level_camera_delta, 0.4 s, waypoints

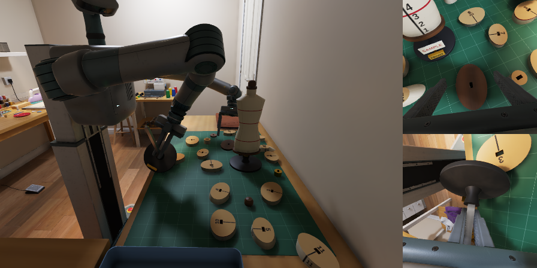R -201 427 769, -46 87 -17, 87 41 -27, 16. L 151 458 1044, -17 83 -53, -95 0 30, 112. Base. Camera 528, -1 40 92, 100 2 0

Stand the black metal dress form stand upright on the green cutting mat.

R500471527463504495484 L501500500500500500500 B500500500
